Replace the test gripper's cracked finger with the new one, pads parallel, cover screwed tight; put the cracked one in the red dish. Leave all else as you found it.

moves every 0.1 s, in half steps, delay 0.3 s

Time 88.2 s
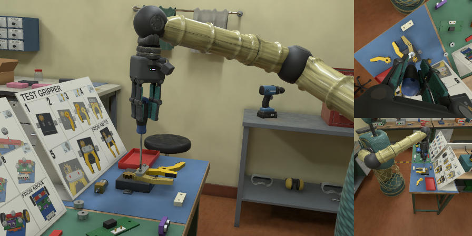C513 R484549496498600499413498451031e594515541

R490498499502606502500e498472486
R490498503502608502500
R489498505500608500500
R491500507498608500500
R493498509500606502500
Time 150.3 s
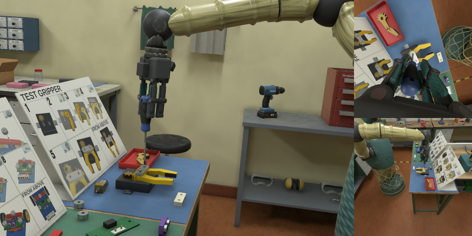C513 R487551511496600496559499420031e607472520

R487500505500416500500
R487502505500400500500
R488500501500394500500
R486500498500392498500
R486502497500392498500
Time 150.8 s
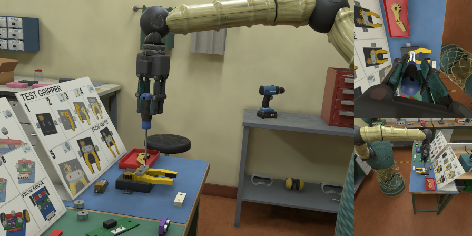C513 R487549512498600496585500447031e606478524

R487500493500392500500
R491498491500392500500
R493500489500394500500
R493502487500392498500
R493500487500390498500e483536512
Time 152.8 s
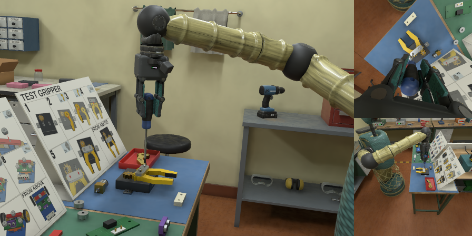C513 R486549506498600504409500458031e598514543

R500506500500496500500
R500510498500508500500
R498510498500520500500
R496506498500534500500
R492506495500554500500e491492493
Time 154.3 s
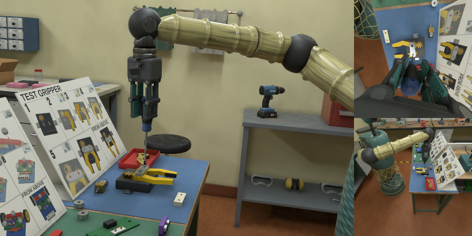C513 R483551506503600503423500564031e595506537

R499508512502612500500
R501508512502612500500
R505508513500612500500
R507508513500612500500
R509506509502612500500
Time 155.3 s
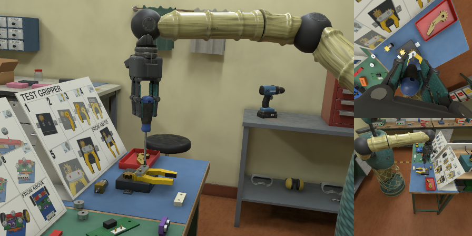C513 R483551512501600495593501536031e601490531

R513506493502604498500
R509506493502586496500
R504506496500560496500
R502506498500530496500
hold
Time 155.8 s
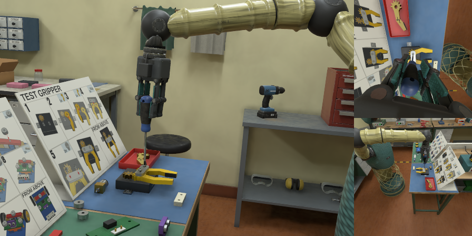C513 R487551511495600496579501439031e607478525

hold
R502496500500492498500
R502486502500480498500
R500486504500458498500
R494492503502438498500
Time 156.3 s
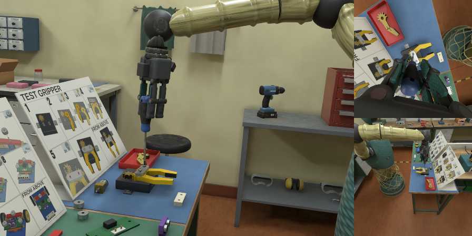C513 R487551511495600497559500420031e608474521

R489500505500416500500
R488500503500400500500
R486500500500394500500
R484500498500392500500
R487502495500392498500
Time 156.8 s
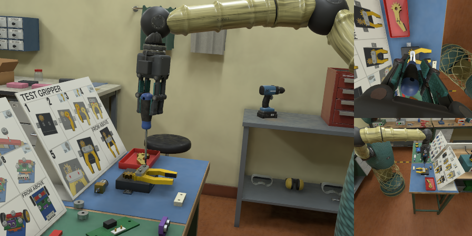C513 R486549512497600495589500455031e606480526

R489502495500394498500e474546517
R489500491500394500500
R491500489500392500500
R493500487500392500500
R496500485500390498500
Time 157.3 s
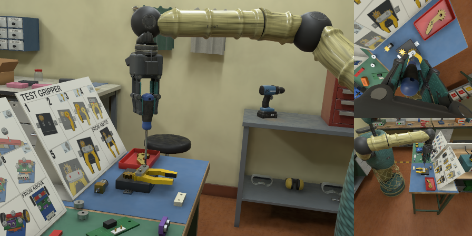C513 R483549511503600495586500552031e599492532

R498500486500388498500
R502500486500386500500
R505500487500388500500
R507500489500390498500e497532514
R507500489500392498500
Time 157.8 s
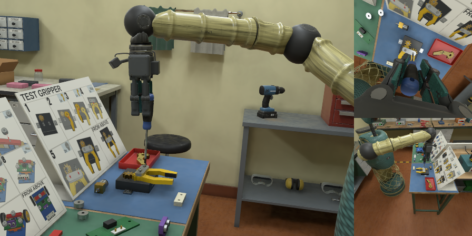C513 R481549508506600500500500600031e594500534

R509500493498392498500
R513498495498394498500
R512500497500394500500
R512500499500392500500
R512500501500396498500
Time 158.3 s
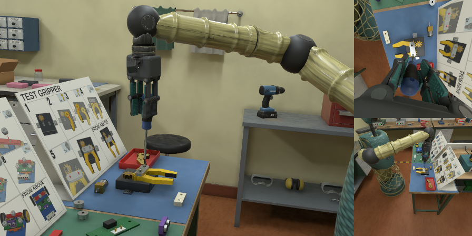C513 R483549505503600505414501550031e594508538

R510500505500408498500e510528517
R508500503500424500500e506526515
R506502503500444500500e507520511
R504502502500466500500
R502504500500482500500
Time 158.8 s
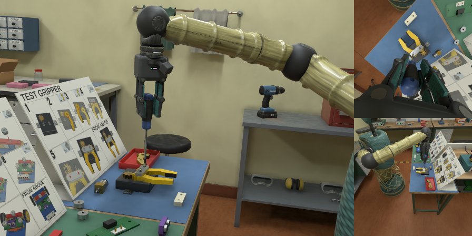C513 R486549506498600505409501458031e597515543

R500506500500494500500
R500510498500506500500
R498510498500520500500
R496508498500534500500
R492506495500554498500
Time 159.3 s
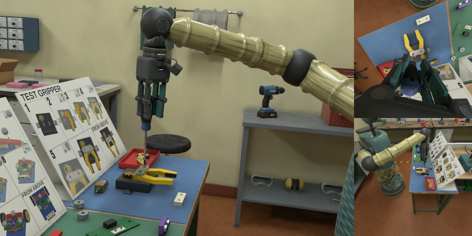C513 R487551506497600504426500433031e598518545

R490506495500582498500
R489506495500600500500e486480484
R488506499500606500500
R486506500500606500500
R486506502500608500500
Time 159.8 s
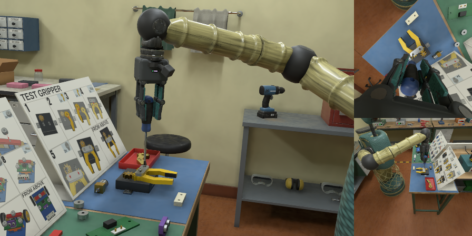C513 R486551505499600505405500470031e597514542

R487508505500612500500
R489508507500612500500
R491508509500612500500e495482489
R493508511500612500500e499484492
R495508511500612500500
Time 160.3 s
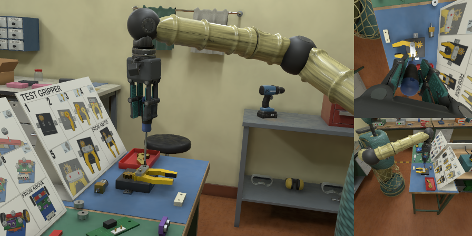C513 R482551506504600504423500564031e594508538

R499508512500612500500
R501508512500612500500
R505506513500612500500
R507506511502612500500
R509506509502612500500
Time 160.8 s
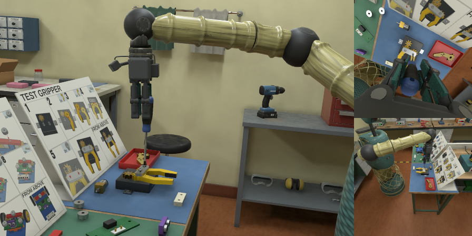C513 R481551509505600498516501599031e594501535

R511506507500612500500
R511506507500610498500
R512506503500608498500e522462484
R512506499502606498500e520458480
R513506495502606498500
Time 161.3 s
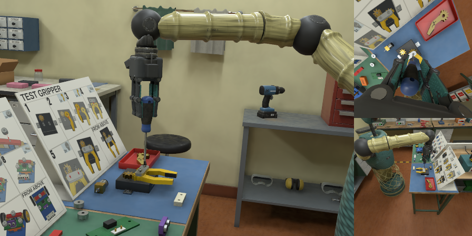C513 R483551512501600494593502536031e601492533

R513506495502604498500
R511506495500588498500
R506506497500566496500
R504506498500536496500
hold
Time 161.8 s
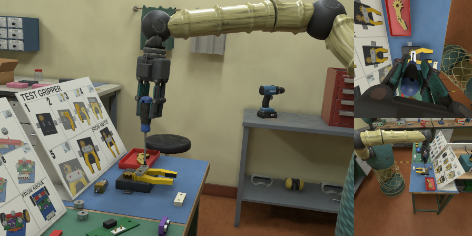C513 R487552511495600495581501442031e607480527

hold
R500506500
R500504500
R500494500502492496500
R502486502500480498500
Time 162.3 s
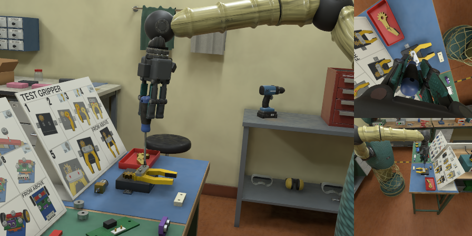C513 R488552511494600496559501420031e609475523

R500486504500460498500
R494494503500438500500
R487502505500416500500
R485500504500400500500
R486500500500394498500
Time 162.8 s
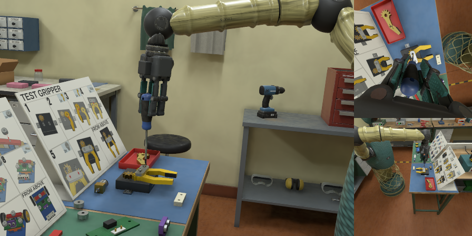C513 R488549511495600496572501430031e608477525

R486500498500392500500
R487500495500392500500e472550519
R489500493500394500500
R489502491500392500500
R491500489500392498500
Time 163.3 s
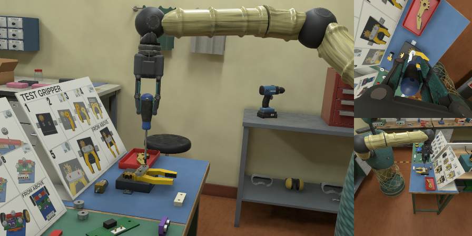C513 R484550512500600494600500504031e602489531

R493500487500392498500
R496500485500390500500
R498500486500388500500
R502500486500388500500
R503500486500388498500e491530511
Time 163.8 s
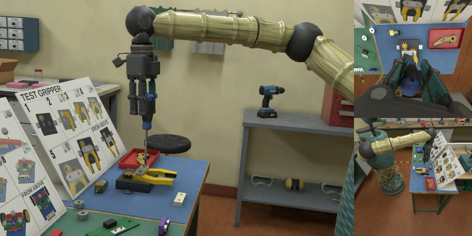C513 R481550510506600497541500591031e595499534

R507498489500390498500
R509500489500392500500
R511500491500392500500
R511500495500394498500
R510500497498394498500
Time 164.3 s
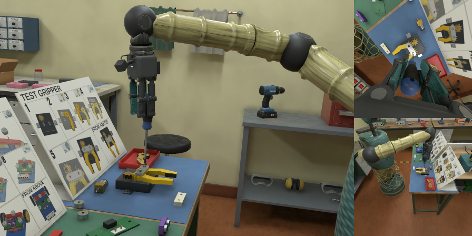C513 R482550506505600503441501581031e593506537

R512500499498392498500e512534521
R514500502500396500500e518512516
R511498505500408500500e523490509
R508498503500424500500e517494506
R504500502500444500500e509508507
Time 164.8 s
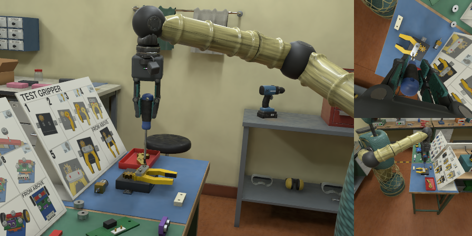C513 R485550505500600506400501492031e595513541

R502504504500464500500
R502504502500482500500
R502506498502496500500
R500510498502508500500
R498512498500520500500
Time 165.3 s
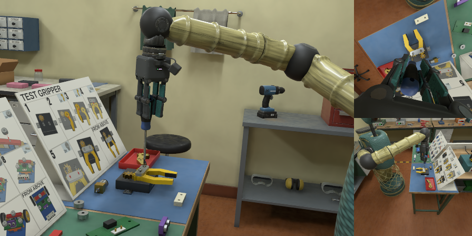C513 R487550506496600505424500435031e599514543

R496508498500534500500
R494506495500554500500
R490506495500580498500
R486506497500598498500
R486506497500606500500e482480482
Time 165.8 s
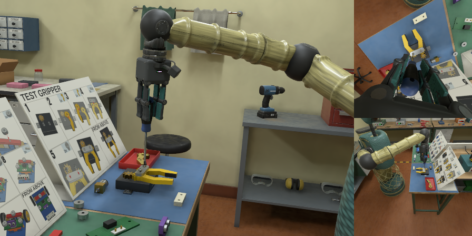C513 R487551506496600505417500444031e599513543

R488506499500608500500
R488506503500608500500
R487506505500610500500
R489506507500612500500
R491506509500612500500
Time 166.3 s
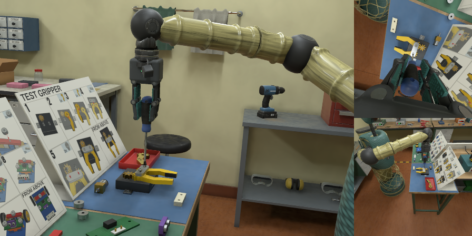C513 R484551505502600506404501528031e595507538

R493506511500612500500
R495506511500612500500
R499506512502612500500
R501506512502612500500
R505506513502612500500
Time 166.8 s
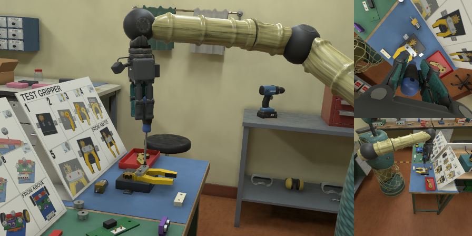C513 R481551508506600500475501597031e594499533

R507506511502612500500
R509506509502612500500
R511506507502612500500
R511506505502610500500
R512506503502612498500
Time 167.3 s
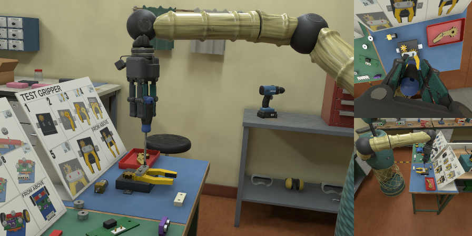C513 R482552511504600494571501570031e598491530

R512506499500612498500
R514506498502612498500
R515506496502604498500e516456467
R511506495502584498500e509472477
R506506497500560498500e502478478
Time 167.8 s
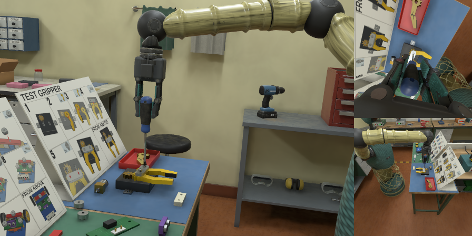C513 R485552512497600493597501474031e605479525

R504504500500532496500
R502504500
R500504500
hold
R500502500502498498500
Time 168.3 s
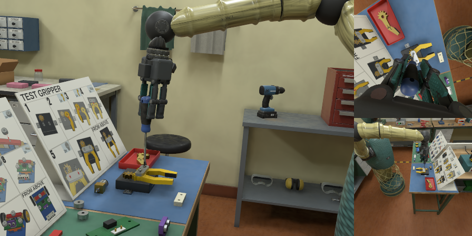C513 R488552511493600496560501420031e609471519

R502492500502492498500
R500486502502478498500
R498488504500454498500
R492496503500432500500
R487500505500412500500
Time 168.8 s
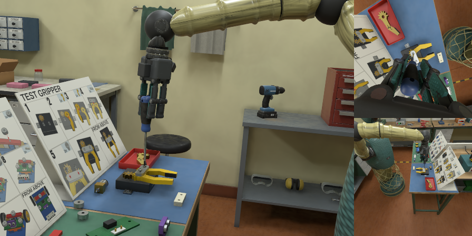C513 R488551511494600496563501423031e609471519

R487500505500400498500
R486500500500394498500
R486500498500392500500
R487502495500392500500
R489500493500394500500
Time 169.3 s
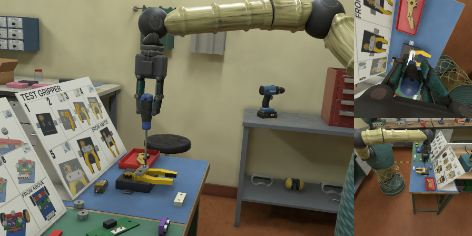C513 R485550512499600494599500487031e605481526

R489500491500392498500
R491500489500390498500
R494502485500388500500
R496500483500388500500e483536512
R500500484500388498500
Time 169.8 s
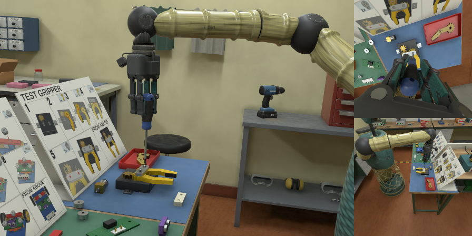C513 R482550511505600495563500578031e598492531

R502500486500388498500
R505500487500386498500
R507500489500388498500
R509500491498388498500
R511500493498390498500
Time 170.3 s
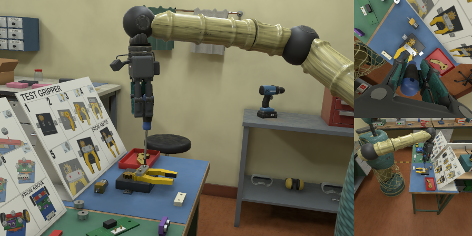C513 R481550507507600501473500596031e594501534

R513500495500392500500
R514498498500394500500e514532524
R514498500500394498500
R510500503500400498500
R510500505500412500500
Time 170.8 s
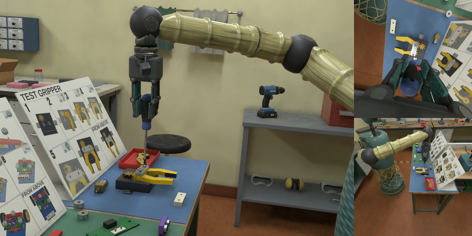C513 R484550505502600507401501515031e595507538

R508500503500432500500
R506502503500454498500
R502504502500474498500
R500506500500488500500
R500508500500500500500
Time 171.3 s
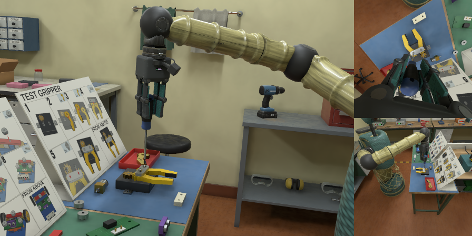C513 R487550506496600506418501443031e599514543

R500510498500510500500
R496510498500526500500
R496506498500540500500
R492506497500566500500e487488489
R489508495500592500500e484484484
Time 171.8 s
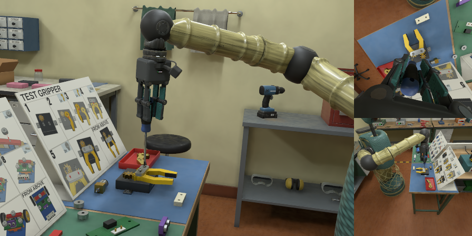C513 R487552506496600506422501438031e599516544

R486508497500604500500
R486508498500608500500
R486510500500610500500
R488510503500612500500
R487510507500612500500
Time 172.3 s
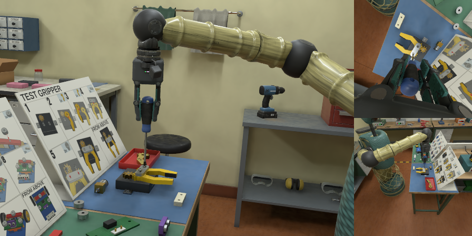C513 R485552505501600507400501507031e596511541

R489512509500612500500
R491512511500614500500e497486490
R495512511500614500500
R497512514500614500500
R500512514500614500500
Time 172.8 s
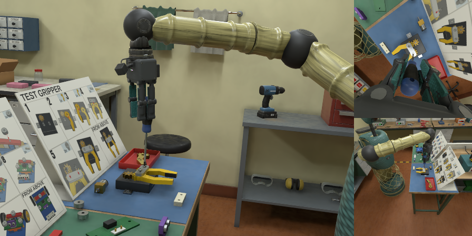C513 R481552507506600502456501590031e593504535

R503512512500612500500
R505512511502602500500
R505512509502588500500
R503512506500574500500
R503512506500562500500
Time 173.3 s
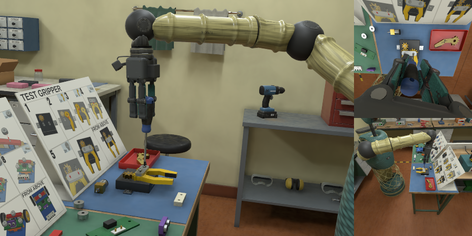C513 R481552510505600495554502584031e596497533

R504512504500548498500
R502512502500536500500
R500512502500524500500
R500510502
hold
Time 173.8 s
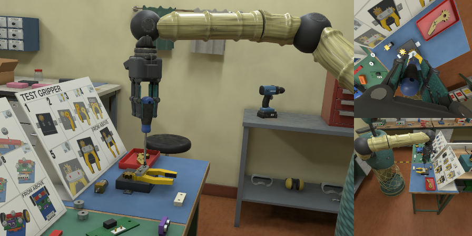C513 R483552512502600494589501545031e600492532

hold
R498508498502498500500
R496504498502490498500
R496488498502490498500
R498472498500492500500
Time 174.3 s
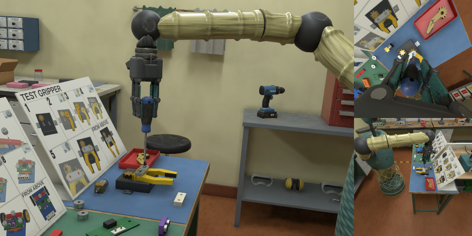C513 R483552512502600493591501540031e600491531

R497472490500472500500
R492486479500446500500e480518502
R484498466500420500500
R484500460500402498500
R488498459500394498500
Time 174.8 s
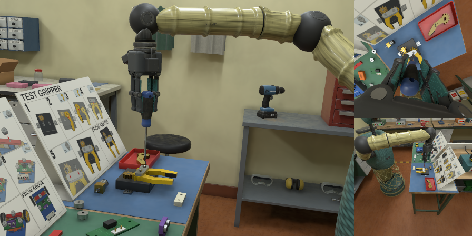C513 R482547510503600495582500558031e599490530

R490498463500392500500
R495500471500392500500
R500500478500394498500
R506500483498392498500
R507498487498392500500
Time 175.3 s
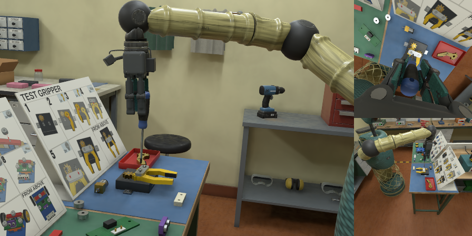C513 R479547500506600500502500600031e591497530

R509500493500392500500
R511500493500396498500e504530519
R511500493500406498500e504530519
R510500497500416498500
R508500501500432500500
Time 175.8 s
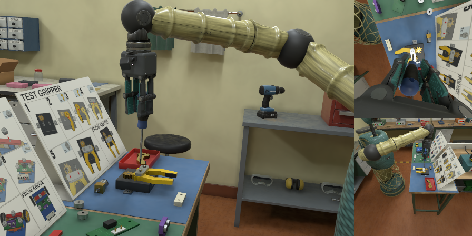C513 R480547497503600505416500554031e590503533

R506500499500448500500
R504500498500462500500
R504498500500474500500
R502500500500486500500
R500500500500494498500
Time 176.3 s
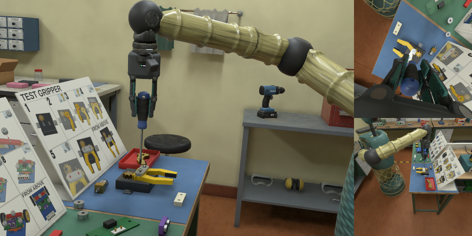C513 R483547496500600507400500492031e592509537

hold
R500500498500498500500
hold
hold
hold
